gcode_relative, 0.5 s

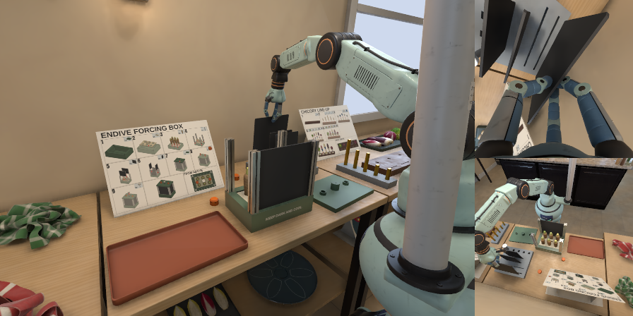R 685 -162 246, 20 -1 -98, 98 -3 20, 0, tips 0 -11 146, 5 3 146, -6 3 146. Base. Camera -180 585 449, 80 -50 -34, -54 -84 0

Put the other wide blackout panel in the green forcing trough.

G91 G1 X-18.2 Y0.5 Z94.7 A-0.1 B-1.5 C0.0 S20.2
